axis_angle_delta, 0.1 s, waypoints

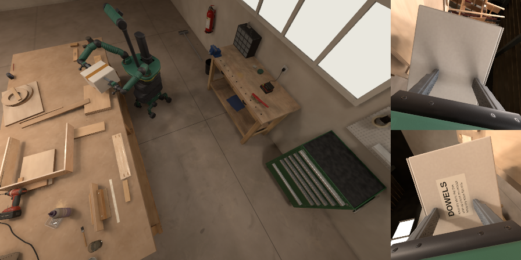R 560 -130 219, 5 100 -1, 0 -1 -100, 80. L 558 129 220, 6 -100 1, 1 1 100, 80. Base. Camera 992 1665 1493, -38 -24 -89, -59 80 4

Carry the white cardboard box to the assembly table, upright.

right position: -0.3 1.5 0.7; rotation: 0.97 -0.16 0.20 1.1; gripper: 7.9
left position: -0.4 -1.7 0.5; rotation: 0.74 0.66 -0.13 1.0; gripper: 7.9
base: -0.5 -1.2 -2.3
